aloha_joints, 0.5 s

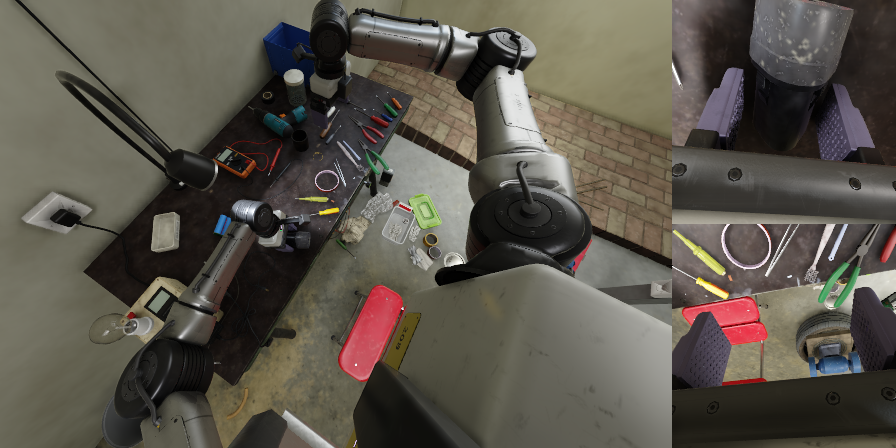R joints 64 76 -59 107 86 -97 29, 450 -463 246, 0 0 -100, 0 -100 0, 94. L joints 63 -4 -92 71 82 -78 101, 422 -151 23, -27 -13 -95, -44 90 0, 57. Torso joints 348. Camera 189 -48 681, 19 -31 -93, -86 -51 0
[1.107, -0.067, -1.605, 1.243, 1.436, -1.362, 1.754, 0.61, 1.122, 1.326, -1.031, 1.862, 1.498, -1.700, 0.502, 1.00, 0.348]

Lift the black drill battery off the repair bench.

[1.106, -0.069, -1.607, 1.236, 1.441, -1.359, 1.748, 0.00, 1.122, 1.326, -1.031, 1.862, 1.498, -1.701, 0.502, 1.00, 0.347]
